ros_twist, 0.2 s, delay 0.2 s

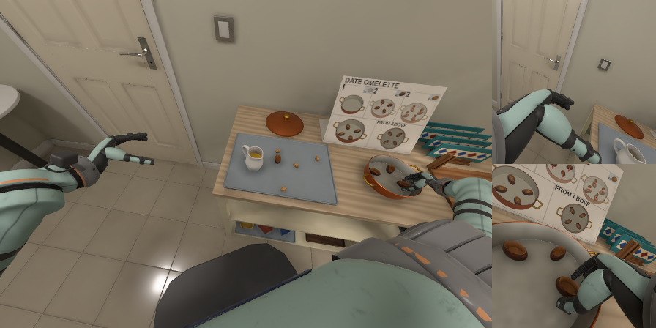R 193 -788 19, 25 19 -95, 61 -79 0, 25, tips 13 13 104, 12 65 105, 6 37 58. L 452 106 286, 13 -88 -45, -99 -16 3, 81, tips 13 10 103, 18 -89 104, 3 -89 105. Base. Camera 114 -28 607, 54 -22 -81, -34 -94 3

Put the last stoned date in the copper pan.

right_twist: {linear: {x: 0.000, y: -0.003, z: 0.069}, angular: {x: 0.00, y: 0.00, z: 0.00}}
right_gripper: {position: 0.025}
right_thumb: {thumb_x: 0.000, thumb_y: 0.000, thumb_z: 0.000}
right_index: {index_x: 0.000, index_y: 0.000, index_z: 0.000}
right_middle: {middle_x: 0.000, middle_y: 0.000, middle_z: 0.000}
left_twist: {linear: {x: 0.000, y: 0.000, z: 0.000}, angular: {x: 0.00, y: 0.00, z: 0.00}}
left_gripper: {position: 0.081}
left_thumb: {thumb_x: 0.000, thumb_y: 0.000, thumb_z: 0.000}
left_index: {index_x: 0.000, index_y: 0.000, index_z: 0.000}
left_middle: {middle_x: 0.000, middle_y: 0.000, middle_z: 0.000}
cmd_vel: {linear: {x: 0.000, y: 0.000}, angular: {z: 0.00}}
